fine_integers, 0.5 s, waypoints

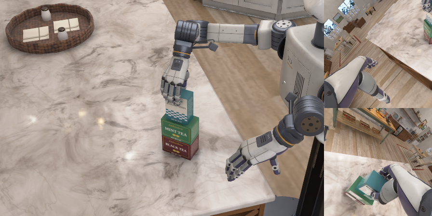R 531 -52 1171, 0 0 -100, 61 80 0, 44, tips 15 18 124, 21 78 125, 4 77 125, -13 76 121, -27 74 109. L 460 400 1251, 0 0 -100, -96 29 0, 96, tips 15 12 123, 21 -106 124, 4 -106 125, -13 -107 122, -28 -104 102. Camera 833 1087 2072, -16 -76 -63, -97 24 -4
53069,-5213,117081,-10053,-29759,76,4396,1495,1828,12432,2124,7760,12509,408,7689,12481,-1268,7574,12136,-2705,7436,10912,46045,40035,125129,18701,-25240,-35,9600,1504,1197,12309,2111,-10564,12424,397,-10617,12530,-1256,-10691,12154,-2816,-10436,10223

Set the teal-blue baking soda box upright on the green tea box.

53068,-5221,117175,-10046,-29758,78,7751,1509,-90,12339,2126,9734,12514,401,9436,12495,-1277,9200,12149,-2716,9126,10817,46011,40029,125142,18703,-25242,-34,9600,1501,1195,12310,2112,-10563,12425,397,-10617,12531,-1257,-10691,12154,-2817,-10436,10223
